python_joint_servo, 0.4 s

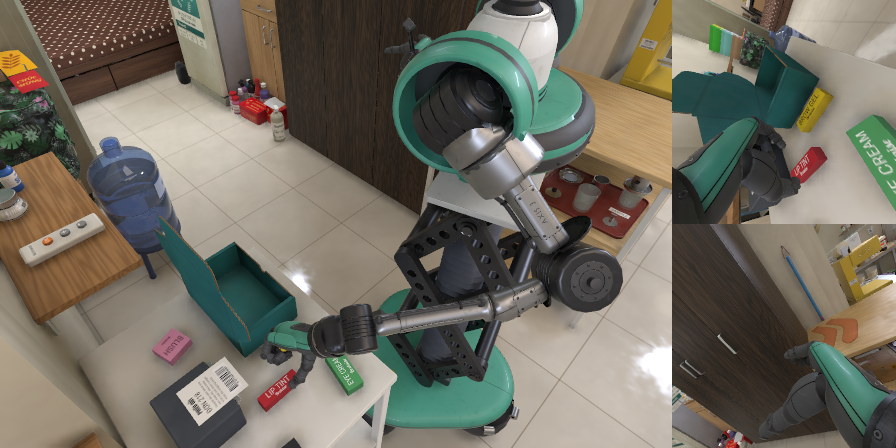R joints -19 -4 5 133 108 70 -42, 361 -435 278, 80 -54 -27, -53 -84 9, 96, tips 15 -12 123, 21 106 124, 4 106 125, -13 107 122, -28 104 102. L joints -53 2 46 124 61 -39 -76, 171 503 63, 17 48 -86, -95 30 -2, 32, tips 15 -14 124, 15 -78 125, 6 -44 74, -10 -40 66, -21 -39 60. Torso joints 367. Base. Camera -110 765 811, 36 -60 -71, -86 -50 -2
right.servo_j([-0.323, -0.068, 0.092, 2.324, 1.878, 1.229, -0.737])
right.gripper.move(0.096)
right.move_thumb(0.015, -0.012, 0.123)
right.move_index(0.021, 0.106, 0.124)
right.move_middle(0.004, 0.106, 0.125)
right.move_ring(-0.013, 0.107, 0.122)
right.move_little(-0.028, 0.104, 0.102)
left.servo_j([-0.923, 0.026, 0.803, 2.161, 1.059, -0.683, -1.332])
left.gripper.move(0.032)
left.move_thumb(0.015, -0.014, 0.124)
left.move_index(0.015, -0.078, 0.125)
left.move_middle(0.006, -0.044, 0.074)
left.move_ring(-0.010, -0.040, 0.066)
left.move_little(-0.021, -0.039, 0.060)
torso.move(0.367)
base.move(0.000, 0.000, 0.000)

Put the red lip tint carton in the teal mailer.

right.servo_j([-0.324, -0.068, 0.094, 2.325, 1.879, 1.228, -0.737])
left.servo_j([-0.872, 0.063, 0.795, 2.076, 1.032, -0.674, -1.320])
left.move_thumb(0.015, -0.014, 0.125)
left.move_index(0.015, -0.079, 0.125)
